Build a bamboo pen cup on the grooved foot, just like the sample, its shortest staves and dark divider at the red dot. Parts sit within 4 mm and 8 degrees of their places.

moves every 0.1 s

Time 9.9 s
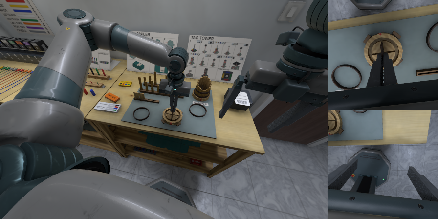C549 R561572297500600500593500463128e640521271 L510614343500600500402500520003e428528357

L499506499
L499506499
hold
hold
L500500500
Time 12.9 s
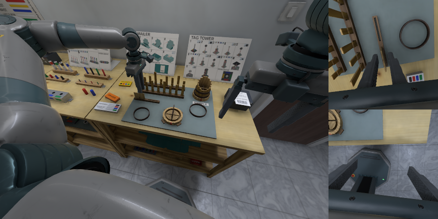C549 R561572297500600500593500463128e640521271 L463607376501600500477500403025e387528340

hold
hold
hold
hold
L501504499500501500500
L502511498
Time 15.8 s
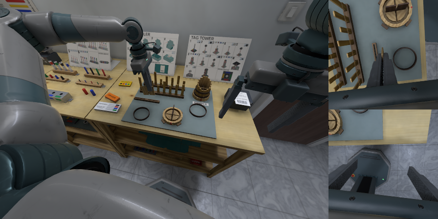C549 R561572297500600500593500463128e640521271 L482596362516599497480500402003e390524341

L571498443498500489500e539489518
L566498447497500489500e538493517
L551499460497500489500e525501513
L534502474497500489500e511507507
L517509486
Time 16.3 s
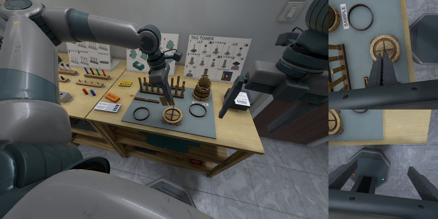C549 R561572297500600500593500463128e640521271 L506596344529595494480500402003e402522347

L507514494499500495500
L502513497
hold
hold
hold
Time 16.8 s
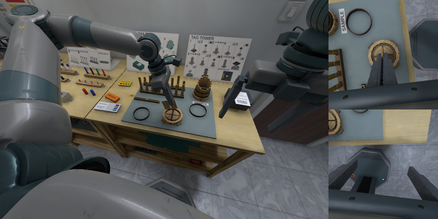C549 R561572297500600500593500463128e640521271 L508600342533594493480500402003e402524348

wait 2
L501501500
L503502500
L505502499
L505502499
L505501498
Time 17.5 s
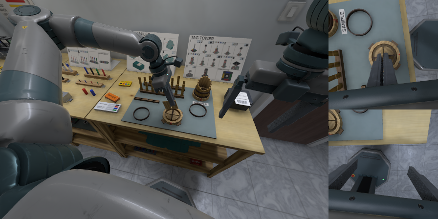C549 R561572297500600500593500463128e640521271 L510601343533594493480500402003e403525349

L505501498
L504501498501500502500
L503502498501500506500
L503502498502500510500
L503501498503500513500
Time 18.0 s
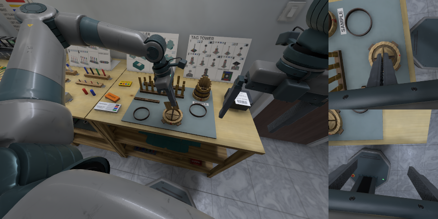C549 R561572297500600500593500463128e640521271 L511602342529596494480500402003e408523350

L504501498503500514500
L504501498503500513500
L504501498503500513500e539484505
L503502498503500511500e536485503
L503503498503500510500
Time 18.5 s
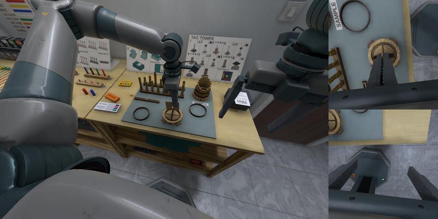C549 R561572297500600500593500463128e640521271 L513603342511599498480500402003e423516353

L503504498502500509500
L502505499501500507500
L501506499
L500507499499500503500
L500507499
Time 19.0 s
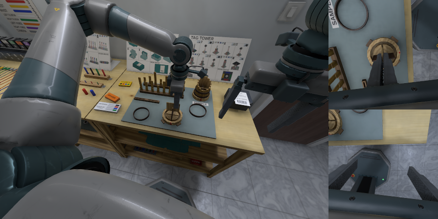C549 R561572297500600500593500463128e640521271 L513605342501600499480500402003e431515353

L500507499498500501500
L500507499498500501500
L500507499498500501500
L500507499498500501500
L500506500498500501500
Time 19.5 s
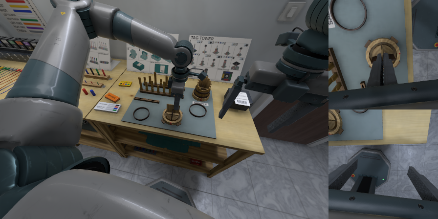C549 R561572297500600500593500463128e640521271 L514608342500600496480496402003e433517354

L500505500
hold
L500502500
L500500501
hold
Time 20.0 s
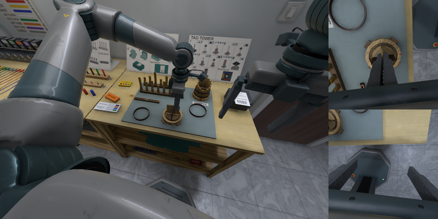C549 R561572297500600500593500463128e640521271 L514610342499600495480495402003e434518355

L500501501
hold
L499501499
L499501499
L499502498
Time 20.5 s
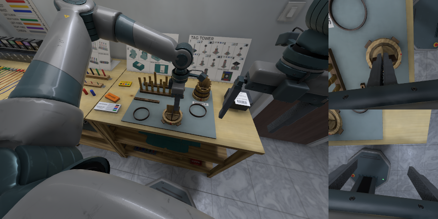C549 R561572297500600500593500463128e640521271 L514611343499600495480495402003e433519355

L499503498501500500500
L500504497
L500505497502500500500
L500506498
L499505499
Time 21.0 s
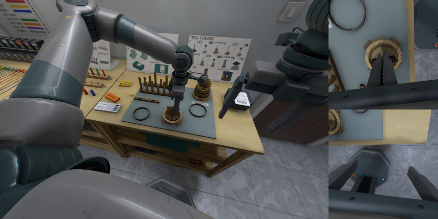C549 R561572297500600500593500463128e640521271 L514613342499600497480496402003e434519355

L499504499
L499502500
L500501500
L500500501
L500500501
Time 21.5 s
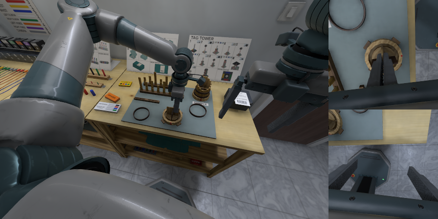C549 R561572297500600500593500463128e640521271 L514614342499600497480497402003e434520356

L500501501
L500501500501500499500
L500501498502500499500
L499501497504500499500
L499503497
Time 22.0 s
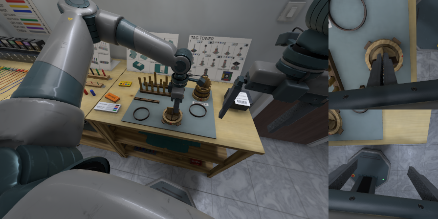C549 R561572297500600500593500463128e640521271 L514615342500600498480498402003e434520356

L499505498e503499500
L500506499
L500507499
hold
hold
